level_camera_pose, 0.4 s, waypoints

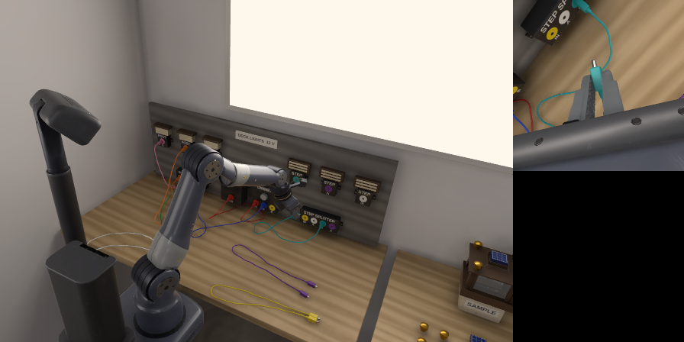R 183 868 1214, 41 88 24, 48 1 -88, 12. Base. Camera 1037, 2 49 87, 100 -4 0
R546717554541588524548501412012 B500500500

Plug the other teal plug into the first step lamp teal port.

R549694569526588540585499447000
